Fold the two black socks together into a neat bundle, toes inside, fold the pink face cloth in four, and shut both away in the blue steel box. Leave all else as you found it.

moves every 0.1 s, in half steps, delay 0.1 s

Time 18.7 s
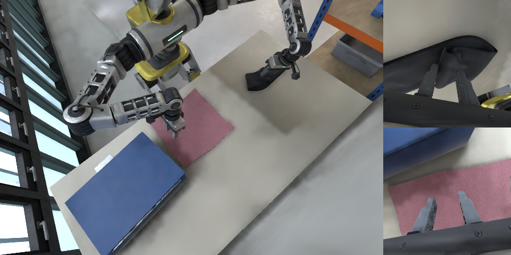C565 R458707340481597485439500579039e401640326 L567715413461591516410466475032e577647473

hold
hold
hold
L518474505
L537454512499496498505
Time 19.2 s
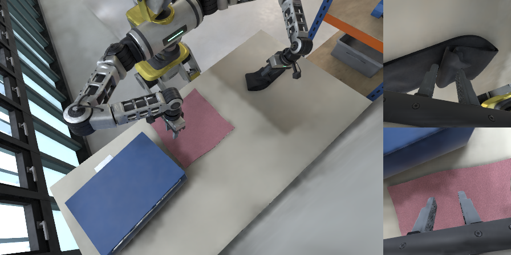C565 R458707340481597485439500579039e401640326 L567715413461591516410466474032e577646473

L543464527496482487500
L544488543493468475505
L544498550493462469500
L544498550495460468504
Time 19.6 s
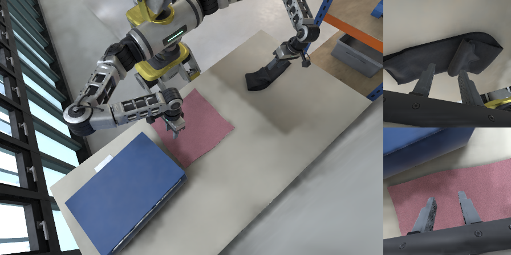C565 R458707340481597485439500579039e401640326 L576708419469595508411474464042e575645484

L544496550497458470500
L543498548499460469500
L535498540501468475500
L525498528503476480500
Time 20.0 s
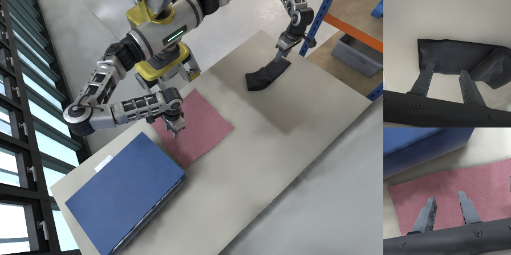C565 R458707340481597485439500579039e401640326 L586708430491600500422493438046e570648500

L515500516
L504500505501496498500
hold
L500500500500500500500
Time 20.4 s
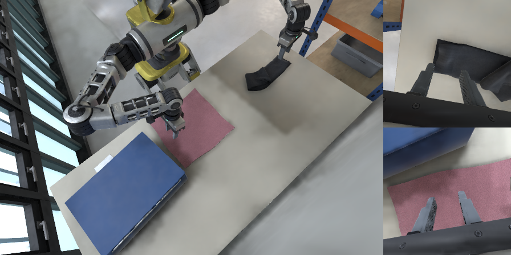C565 R458707340481597485439500579039e401640326 L589707434500600500429500429046e569649503

L499506498
L496534495500502500500
L493562490500504500500
L493564492500504500500
